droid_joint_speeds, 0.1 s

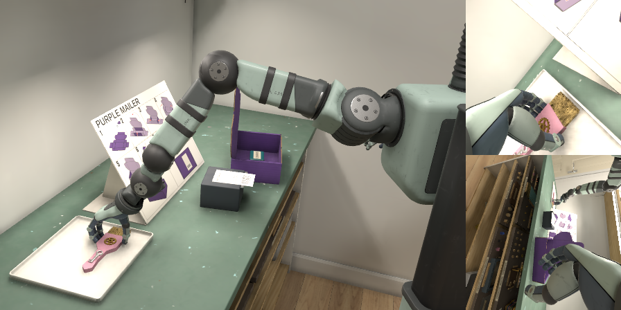R joints 127 -1 -3 112 -53 7 -114, 482 -33 136, 56 23 -80, -28 96 8, 39, tips 13 13 104, 18 65 105, 4 65 105, -11 66 102. L joints 139 66 -65 84 -20 13 -2, 169 734 16, 0 0 -100, -36 -93 0, 50, tips 13 -7 104, 18 -70 105, 3 -70 105, -11 -70 102. Torso joints 743. Base. Camera -840 595 699, 90 -13 -41, -11 -99 7

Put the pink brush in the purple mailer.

[0.00, 0.00, 0.00, 0.00, 0.00, 0.00, 0.00, 0.51, 0.000, 0.000, 0.000, 0.000, 0.000, 0.000, 0.000, 0.000, 0.000, 0.000, 0.000, 0.000, 0.00, 0.00, 0.00, 0.00, 0.00, 0.00, 0.00, 0.59, 0.016, -0.154, -0.050, 0.000, 0.082, -0.016, 0.000, 0.044, -0.010, 0.000, 0.025, 0.000, 0.000, 0.000, 0.000, 0.00]
